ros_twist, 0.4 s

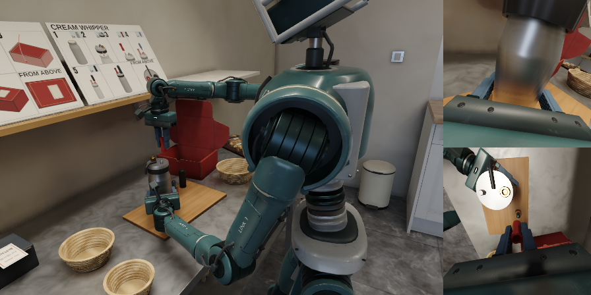R 536 -190 243, 0 0 -100, 99 -15 0, 19. L 527 -124 82, 52 -85 -9, -85 -52 1, 77. Base. Camera 25 696 598, 29 -89 -35, -95 -30 -3

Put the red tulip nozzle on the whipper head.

right_twist: {linear: {x: -0.025, y: 0.061, z: 0.061}, angular: {x: 0.00, y: -0.01, z: 1.96}}
right_gripper: {position: 0.012}
left_twist: {linear: {x: 0.000, y: 0.000, z: 0.000}, angular: {x: 0.00, y: 0.00, z: 0.00}}
left_gripper: {position: 0.064}
cmd_vel: {linear: {x: 0.000, y: 0.000}, angular: {z: 0.000}}
